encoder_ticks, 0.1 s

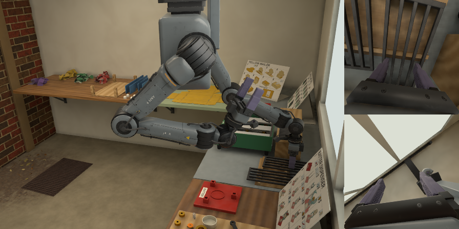R joints -53 -1 -4 136 -12 70 -3, 233 -201 598, 45 2 89, -19 98 7, 94. L joints 23 4 -6 46 -15 -67 1, 518 235 41, 0 0 -100, 30 95 0, 66. Torso joints 753. Base. Camera 70 -1261 932, -10 92 -38, 99 9 -5
1444,2034,1998,3594,1912,2845,2013,94,2307,2089,1976,2566,1875,1284,2061,66,753,0,0,2048

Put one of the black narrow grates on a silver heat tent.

1444,2034,1998,3594,1912,2845,2013,94,2333,2087,1966,2498,1889,1327,2052,66,753,0,0,2048
